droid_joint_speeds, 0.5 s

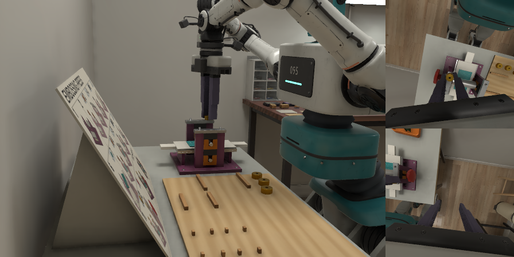R joints 152 70 -118 119 -57 108 -132, 313 -325 993, 0 0 -100, 1 -100 0, 60. L joints 133 -7 -109 86 -43 75 101, 353 -96 926, 0 0 -100, -39 92 0, 23. Torso joints 219. Base. Camera 602 976 1122, -18 -96 -21, -98 18 2

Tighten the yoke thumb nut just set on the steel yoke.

[0.00, 0.00, 0.00, 0.00, 0.00, 0.00, 0.00, 0.53, -0.31, 0.08, 0.33, 0.01, -0.40, 0.24, -2.02, 1.00, 0.000, 0.000, 0.000, 0.000]
